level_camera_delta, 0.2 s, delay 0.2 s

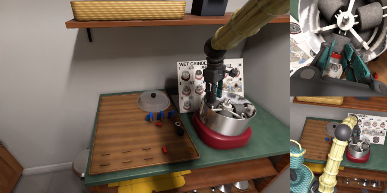R 330 382 574, 22 98 -2, -80 17 -57, 28. Base. Head 8 34. Camera 565, 0 56 83, 100 0 0

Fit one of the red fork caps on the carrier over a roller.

R505502503492500511472 B500500500 E500500
